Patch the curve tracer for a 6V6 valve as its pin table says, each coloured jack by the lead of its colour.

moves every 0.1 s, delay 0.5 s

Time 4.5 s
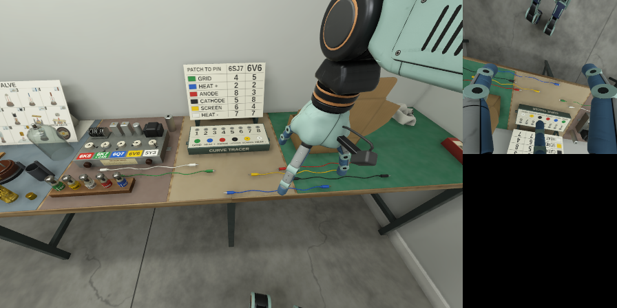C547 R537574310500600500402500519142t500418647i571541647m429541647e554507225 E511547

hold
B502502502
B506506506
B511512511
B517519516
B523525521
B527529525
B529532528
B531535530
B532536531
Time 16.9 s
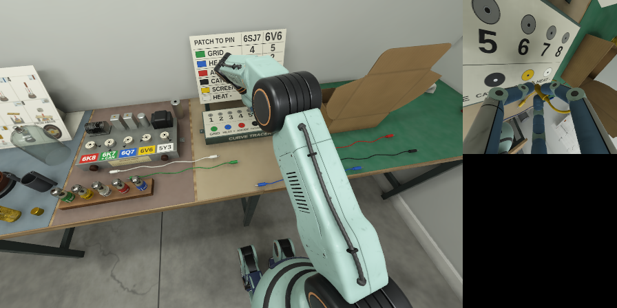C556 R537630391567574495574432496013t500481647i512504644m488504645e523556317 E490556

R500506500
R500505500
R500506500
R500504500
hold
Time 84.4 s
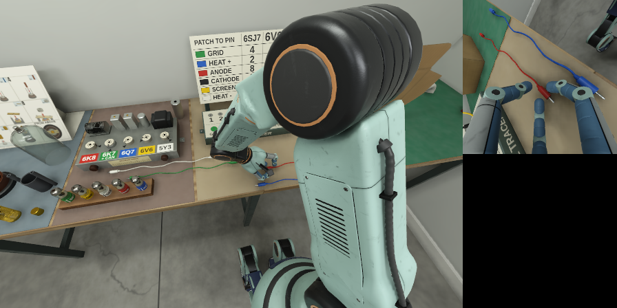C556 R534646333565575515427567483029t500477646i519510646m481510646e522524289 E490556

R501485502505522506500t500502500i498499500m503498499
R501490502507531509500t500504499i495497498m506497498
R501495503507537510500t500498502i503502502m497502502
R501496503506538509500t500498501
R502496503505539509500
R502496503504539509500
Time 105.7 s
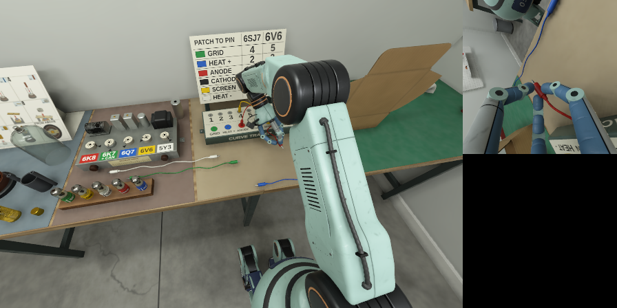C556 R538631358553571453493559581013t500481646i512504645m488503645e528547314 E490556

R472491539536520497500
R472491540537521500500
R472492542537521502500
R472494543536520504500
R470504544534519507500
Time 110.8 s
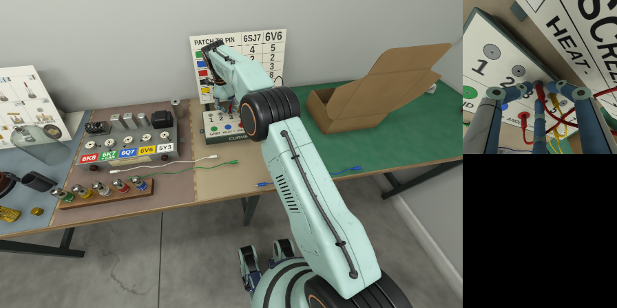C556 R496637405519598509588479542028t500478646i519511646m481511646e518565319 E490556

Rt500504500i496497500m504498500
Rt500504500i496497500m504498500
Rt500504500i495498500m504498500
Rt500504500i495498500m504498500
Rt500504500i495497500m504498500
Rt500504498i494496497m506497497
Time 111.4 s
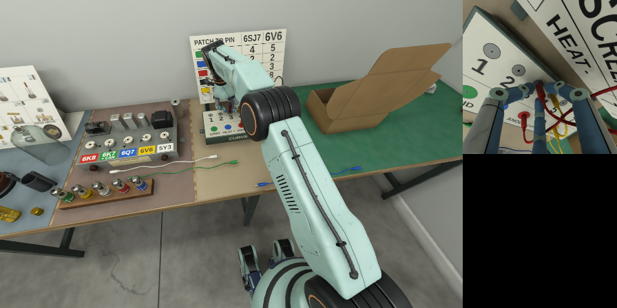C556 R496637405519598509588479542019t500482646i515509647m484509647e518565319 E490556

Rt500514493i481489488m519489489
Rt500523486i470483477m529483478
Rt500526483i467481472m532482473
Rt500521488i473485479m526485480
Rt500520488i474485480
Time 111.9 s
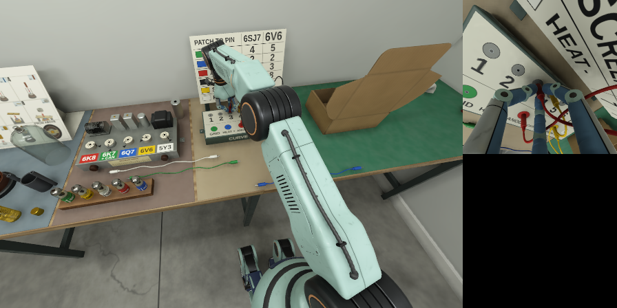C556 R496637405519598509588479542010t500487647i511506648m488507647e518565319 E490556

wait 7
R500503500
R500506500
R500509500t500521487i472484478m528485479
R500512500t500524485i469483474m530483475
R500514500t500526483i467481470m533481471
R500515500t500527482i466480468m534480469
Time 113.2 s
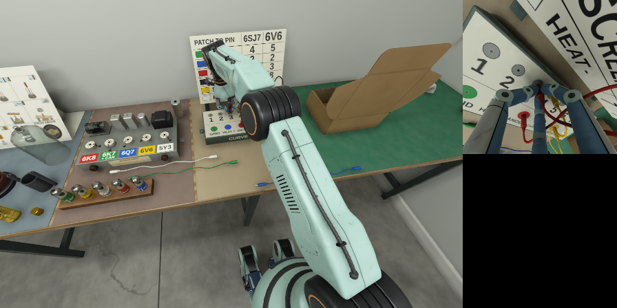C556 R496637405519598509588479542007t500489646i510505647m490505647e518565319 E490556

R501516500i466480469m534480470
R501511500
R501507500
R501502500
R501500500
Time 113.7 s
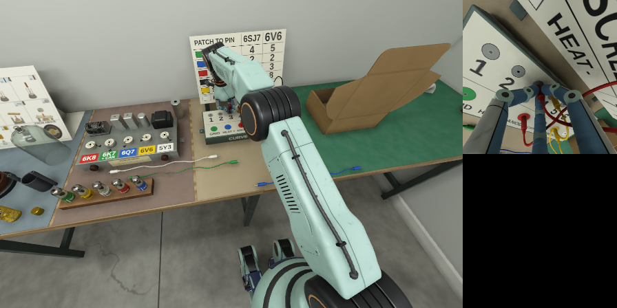C556 R495638405518598510588479542006t500490645i509506646m490506646e517566320 E490556

R501498500
hold
hold
Rt500526482m533481470
R501500500t500519488i474486479m525485480
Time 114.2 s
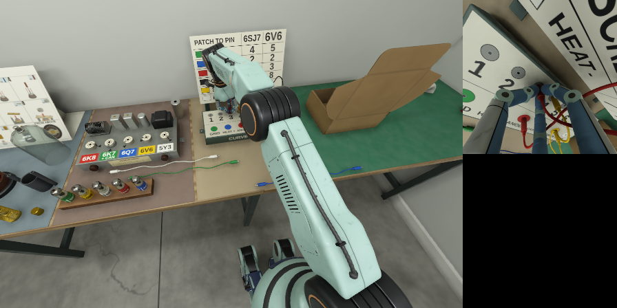C556 R496639405519598509588479542006t500490645i509505646m490506646e518565319 E490556

Rt500502497i493496494m507496494
R500499500t500491501i507505500m493504500
R500497500t500489501i509506500m491506500
R500491499t500490502i509507501m491506502
R501476497t500496501i505503501m495503501
R501460495m499501500
R502445494t500501500
R503437492500499502500i499500500
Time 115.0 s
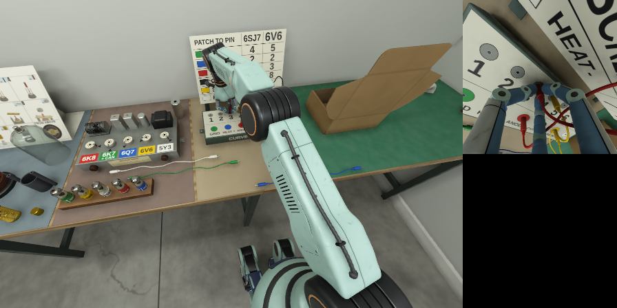C556 R496638405519598509588479542018t500482646i514508646m485508646e518566319 E490556

R506435486499495507500
R510441478497491513500
R517467463492489516500
R523496449486489517500
R524519444483491518500
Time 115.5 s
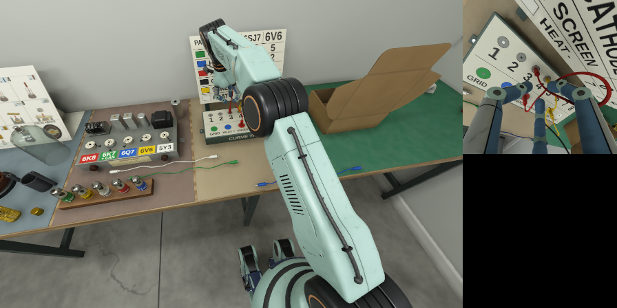C556 R497615402517598510588480543028t500478647i519511647m481511646e519556316 E490556

R524530444482493521500
R524535445484497523500
R525536445486502524500
R526536444488507524500
R525536444490512523500
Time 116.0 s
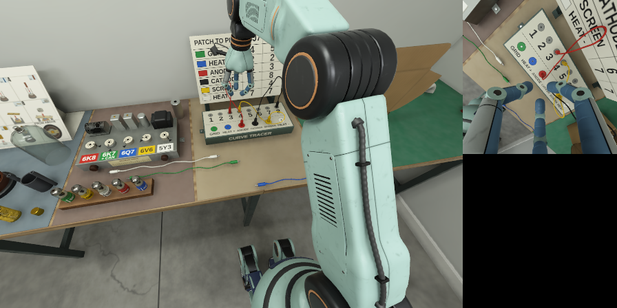C556 R505602380488599493580514558028t500478647i518511647m481511646e535530301 E490556

R525537443491516520500
R524536444491518516500
R523538445490520513500
R521539449489520511500
R515539464492513506500
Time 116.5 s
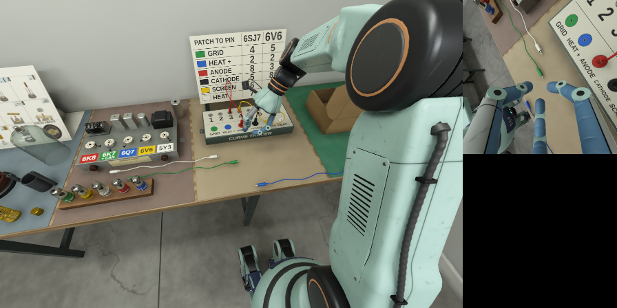C556 R517620349446580475567559545028t500478647i518511647m481511646e548522293 E490556

R508534480
R502521492499500500500
R501507498
hold
hold
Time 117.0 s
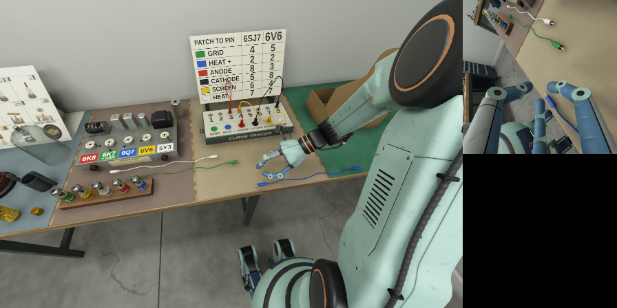C556 R528640323422561486560579512028t500478647i518511647m481511646e560524295 E490556

R499504494t500501500i500499500
R499509489t500506498i493495497m506496498
R499511491t500502500i498499500m502498501
R500511497t500507497i492495496m508495497
R500509500t500499501i502501501m499501501
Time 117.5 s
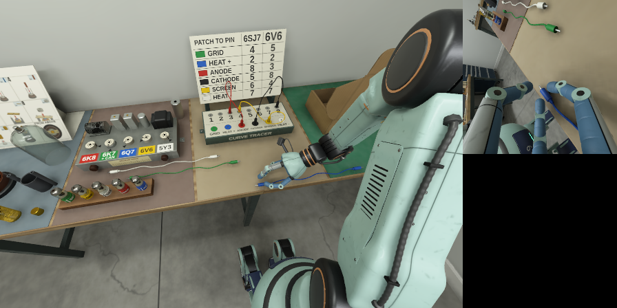C556 R528645321422561486560579511028t500478647i518511647m481511646e562527299 E490556

R500506500t500498501m498501501
R500503500
hold
Ri503503502m497503502
Ri503504502m496504502
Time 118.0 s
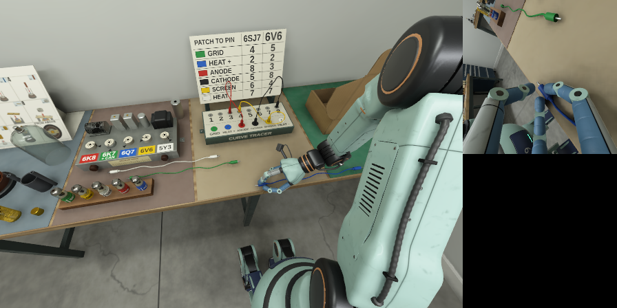C556 R528651317422561486560579511015t500484645i513507644m487508645e563530301 E490556

Ri490496499m510495499
Ri483492491m517492491
Ri485493491
Ri487496492m514497491
Ri488500494m513500494
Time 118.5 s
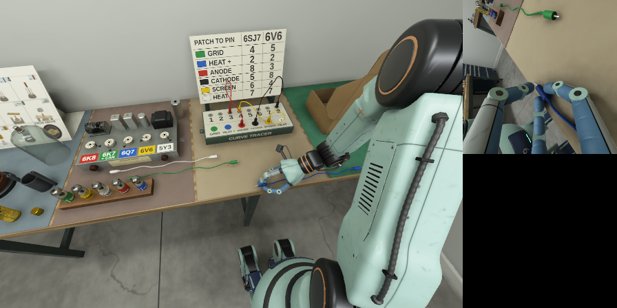C556 R528651318422561486560579511019t500481647i515507645m485507645e563530302 E490556

Rm512501494
hold
hold
hold
hold
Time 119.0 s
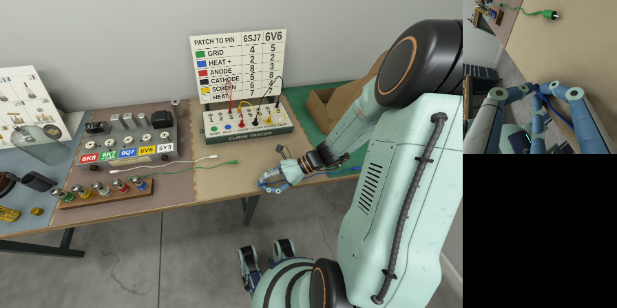C556 R528651317422561486560579511012t500481647i512502644m489502644e563530302 E490556

R497483500501497498500
R492464501503493495500
R476456501504482491500
R460456501505472488500
R449463503505468485500
R444469503505467482500
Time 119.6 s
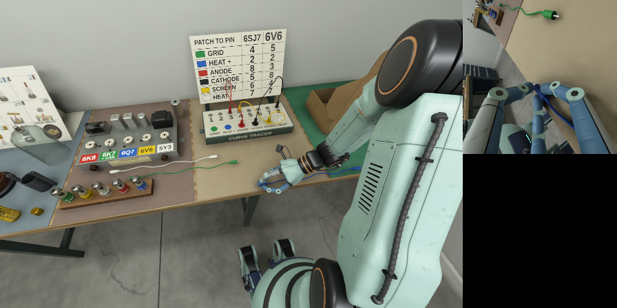C556 R528651317423562485560579512013t500481647i512503644m489503644e562528299 E490556

R441471502508469480500
R441472503511472478500
R445474512516480477500
R453477525521488477500
R474485542524498476500
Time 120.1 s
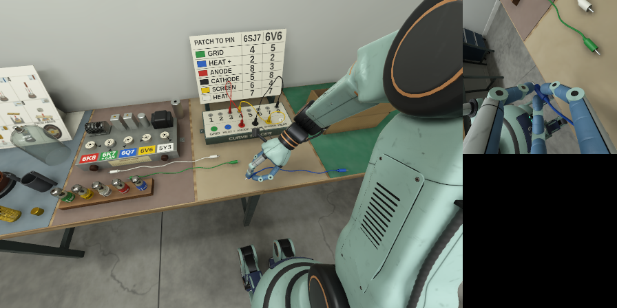C556 R510630318450578463564562546013t500481647i512503644m489503644e544515282 E490556

R495494555525507476500
R508499561526512478500
R514502560527514480500
R517505561528515481500
R517509560527514483500
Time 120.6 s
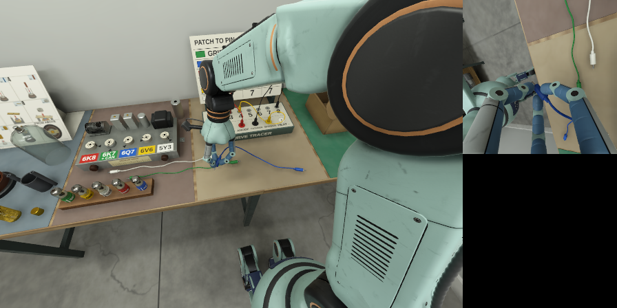C556 R484616327503598479557516581013t500481647i512503644m489503644e528516279 E490556

R515522554523511485500
R513534544518508486500
R509540527511505491500
R506537512504502496500
R503524511
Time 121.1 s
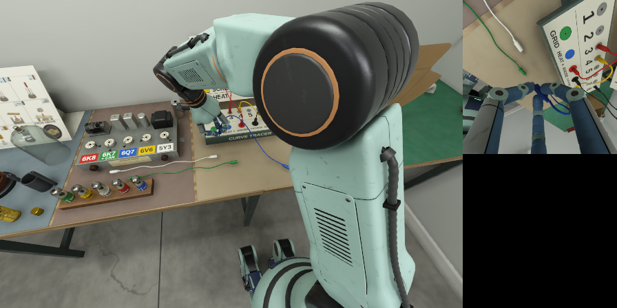C556 R489616360541589520568456558013t500481647i512503644m489503644e516527289 E490556

R500511516
R499504512
R501501504
hold
hold
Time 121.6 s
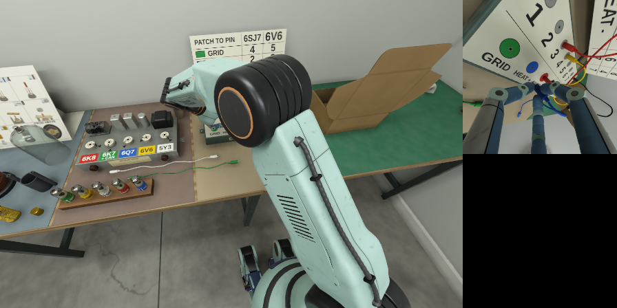C556 R493632377557575533564434539013t500481647i512503644m489503644e507543300 E490556

R500500500
hold
R500502500501500500500
R500504500502501499500
R499505500502501499500
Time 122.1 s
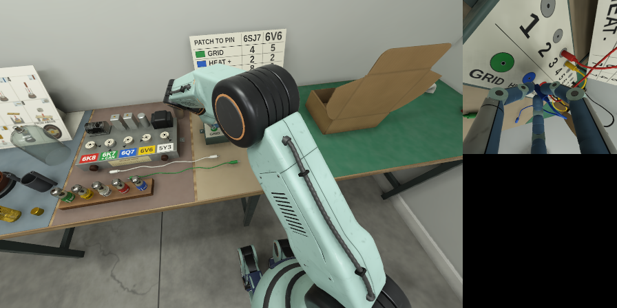C556 R493633381557575533564434539013t500481647i512503644m489503644e507545302 E490556

R499505500
R500505499
R500506500
R500505500
hold
R500501500
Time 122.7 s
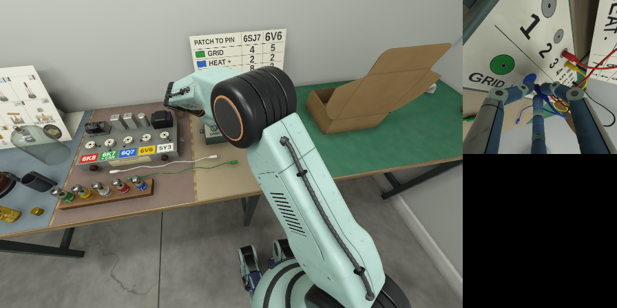C556 R493635381558574534564433537013t500481647i512503644m489503644e506546302 E490556

hold
hold
R500501500
R500502500501501499500
R499504500
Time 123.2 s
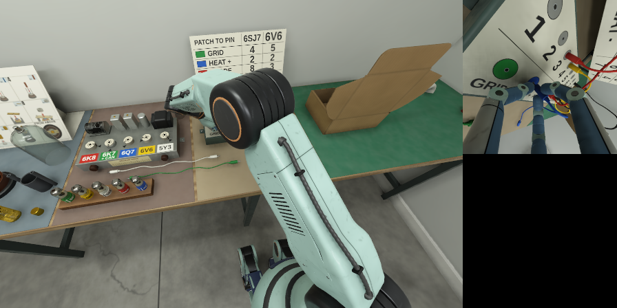C556 R493637381558574534564433537013t500481647i512503644m489503644e505547302 E490556

R499505500
R500505500
R501504501
R501504501
hold
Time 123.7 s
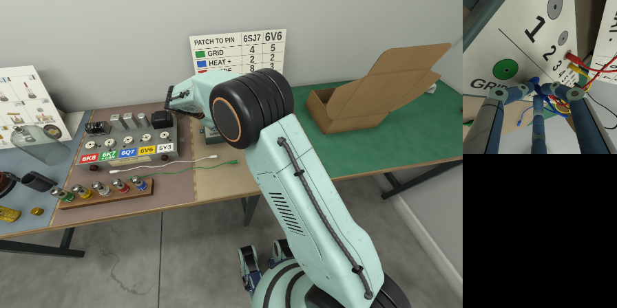C556 R493637381559573534564432535013t500481647i512504644m489503644e505548303 E490556

Rt500498501
hold
Ri491498496m509498496
R501502501t500499500i497499499m503499499
R501501501499500501500i501500500m499501500
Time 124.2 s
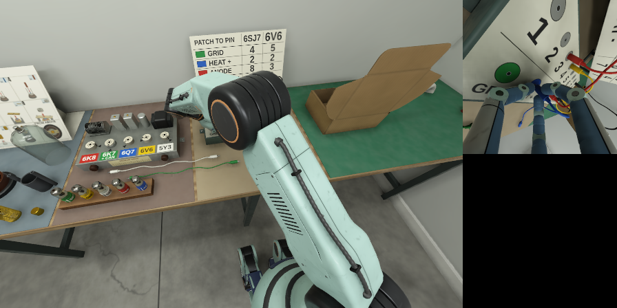C556 R493638381559573535564432535012t500482646i512504644m489504644e505548303 E490556

R502499501496500506500t500496500i502502500m497502500
R502498501492499512500i503502500
R503497502491499515500
R503496502491499516500i501501500
R503496502491500516500i502502501m498502501
R503497502490500516500i503503501m497503501
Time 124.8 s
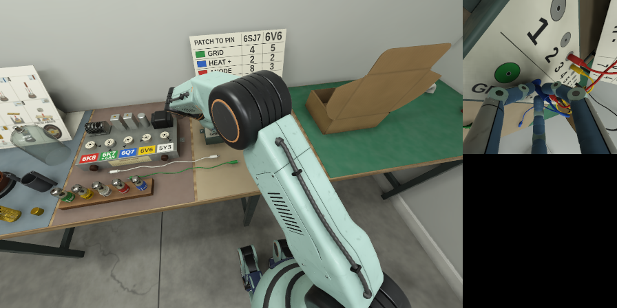C556 R493638381556576533566435537015t500481646i514505644m487505644e506547303 E490556

R503498502490499515500i503503501m496504502
R503498502492499514500i502503501
R502499501495500509500t500499500
Ri501502501m499501501
R499500500m499501501
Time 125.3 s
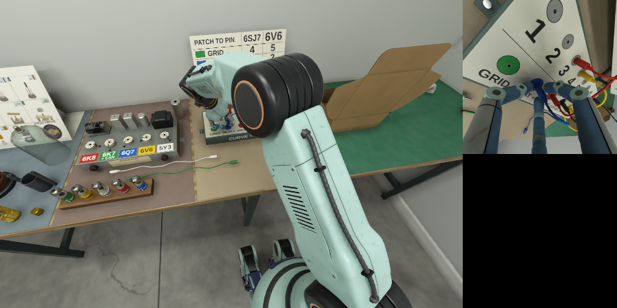C556 R493637382531593518581464547022t500478646i517508645m484507644e516541304 E490556

R500500500500500500500
Rt500504500i496498500m504498500
hold
R500499500t500504500i496497500m505498500
Rt500504500i496497500m505498500
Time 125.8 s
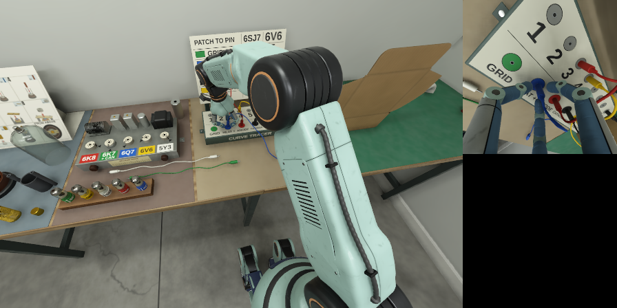C556 R494637382518598510584479549028t500477646i519511646m481511646e520540305 E490556

Rt500504500i496497500m504497500
Rt500504501i496498500m505497500
Rt500504501i496498500m505497500
Rt500505500i495498500m501500500
Ri500500499m500500499
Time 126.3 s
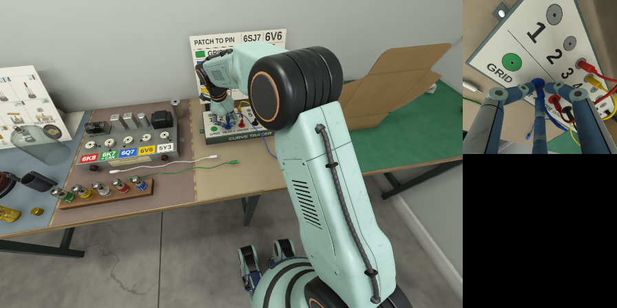C556 R494637382518598510584479550018t500482646i515508647m486508647e520540305 E490556

Rt500511494i486492491m516491490
Rt500518489i476486482m527485481
Rt500520488i474485481m528484480
Rt500519488
Rm526485481
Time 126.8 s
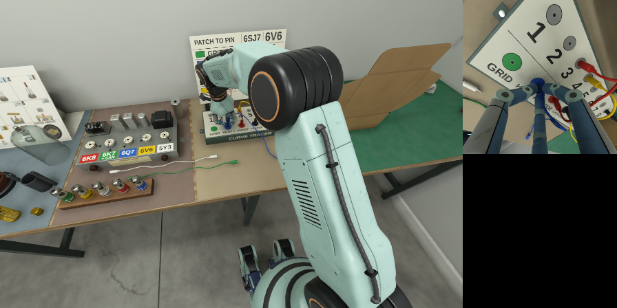C556 R494636382518598510584479549011t500487647i511507648m488507648e520540305 E490556

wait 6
R500500500
R500503500
R500506500
R500508500t500520488i473485479m528485479
R500511500t500522486i470484476m531483475
R500513500t500524484i467482472m533481472
R500512500t500525483i466481470m534481470
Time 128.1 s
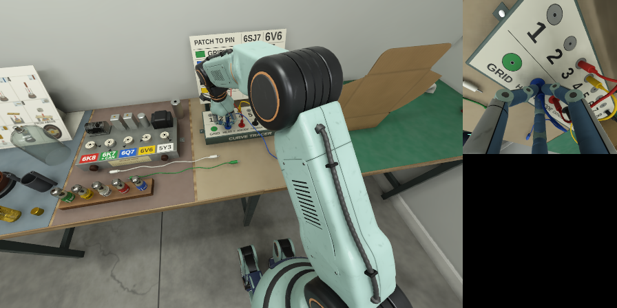C556 R494637382518598510584479549007t500489646i510506646m490506646e520540305 E490556

R500512501m534481469
Rt500525483i467480471m534480470
R501507501
R501502501
R501500501
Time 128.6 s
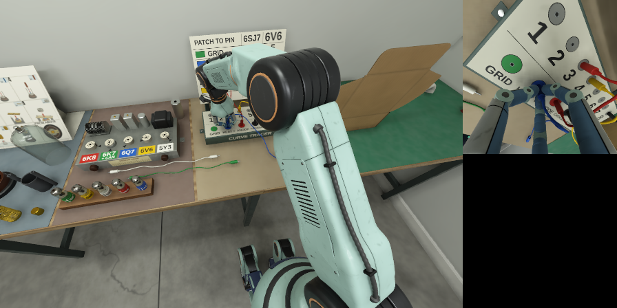C556 R493639382518598511584479549006t500490645i510506646m491506646e519541306 E490556

R500498501
hold
hold
R500499500t500514492i481490488m519489487
R500500500t500500499i499500500m501500500
Rt500498500i502501500m498501500
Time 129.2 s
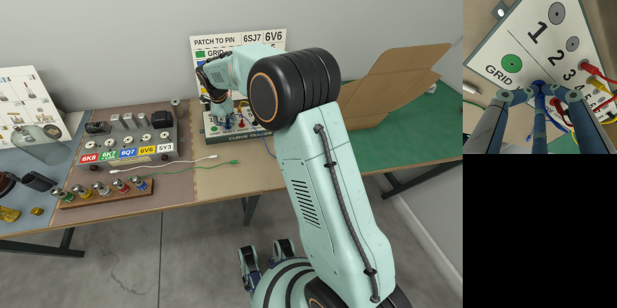C556 R494638382518598510584479549006t500490645i510506646m490505646e520541305 E490556

R500500500t500497500i503502500m497502500
R500498500t500492500i507504499m492505499
R500493500t500491501i507504500m492505500
R501478498t500494500i505503500m495503500
R501461495t500498500
R502446493500499500500
R503438492500496500500
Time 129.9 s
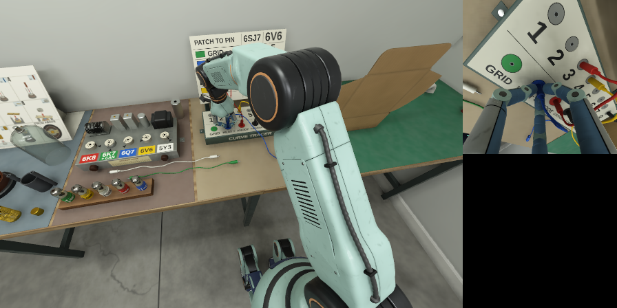C556 R494638382518598510584479549016t500484646i514508646m486508646e520540305 E490556

R507437488499486498500
R514444483496475496500
R527472476489470493500
R537502472482469490500
R539520473477469489500
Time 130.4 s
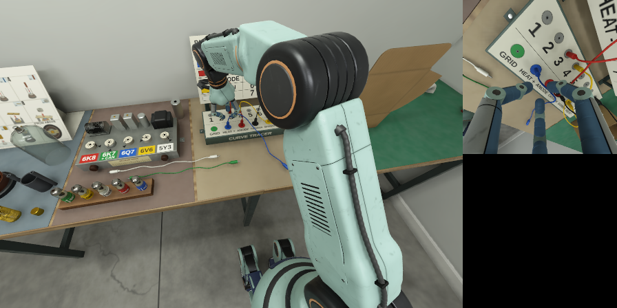C556 R495615379518598511583479552028t500478646i519511646m481511646e523531298 E490556

R537528476475469490500
R535531477473470492500
R535531477471471494500
R535531478470473497500
R535531478468474499500
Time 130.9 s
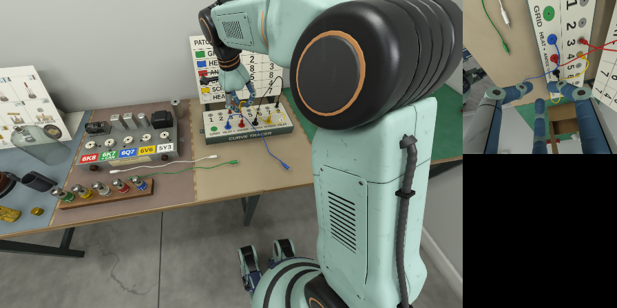C556 R510604366526596500541489590028t500478646i519511646m481511646e530523290 E490556

R536532477467476502500
R538534475466479504500
R539538475466482506500
R537541477468486507500
R527540483478492504500
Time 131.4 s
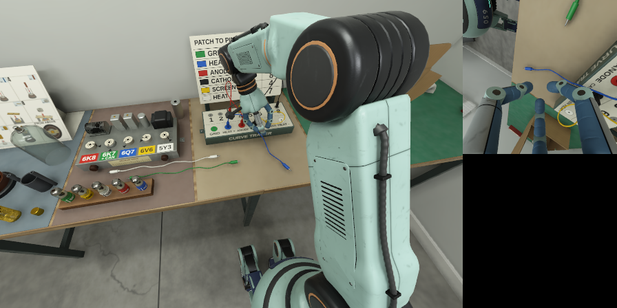C556 R530620353543585468490539592028t500478646i519511646m481511646e530530299 E490556

R514534490491497501500
R505521495498499501500
hold
hold
hold
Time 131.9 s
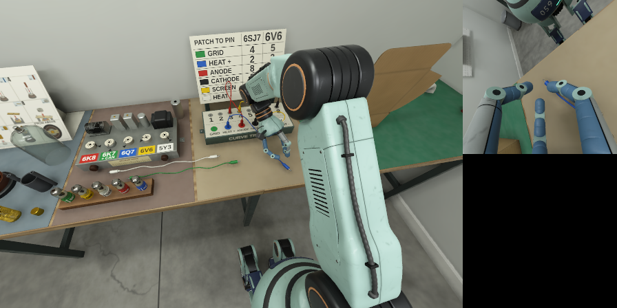C556 R549640340549562439462578550028t500478646i519511646m481511646e533545313 E490556

R505504501500498499500t500502500i497498499m504498499
R509508500500497499500t500512495i485491492m516491492
R507511500500498500500t500505498i494496497m507496497
R502511500t500513494i484491491m516491491
R500509500t500499501i501501502m499501502
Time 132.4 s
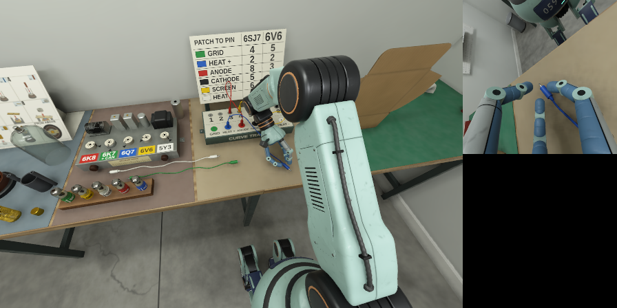C556 R550645339549562438461579548028t500478646i519511646m481511646e534547315 E490556

R500506500t500505498i493497497m506496497
R500504500t500491505i510508507m489508507
Ri512511508m487511507
Ri514513509m485513508
Ri510512506m495505502
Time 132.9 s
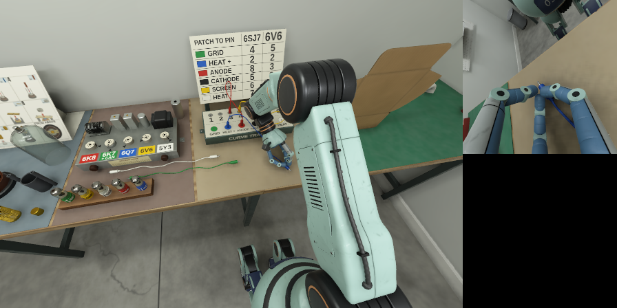C556 R553650339551561439460579547000t500489642i507502640m494502640e534550317 E490556

Ri504505502
Ri491496500m509496500
Ri483492491m517492492
Rm515492492
Ri488497493m511497493
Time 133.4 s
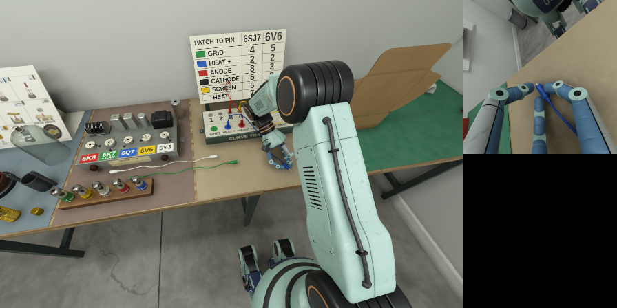C556 R553651339551561440460579547021t500481647i516508647m484508646e534550317 E490556

Ri490501496m511501495
hold
hold
hold
hold
hold
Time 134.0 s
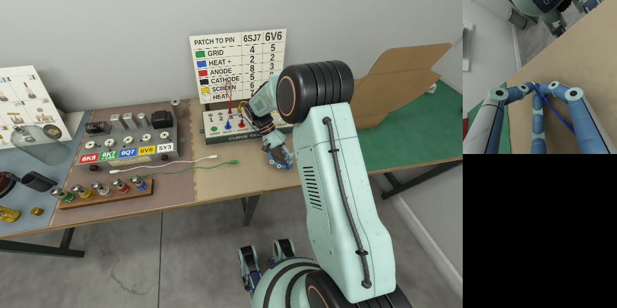C556 R553651339551561440460579547013t500480647i511502644m488503645e534550317 E490556

R493484505503500499500
R483467510508500496500
R470460513516501492500
R458461515524502489500
R449466518530504487500
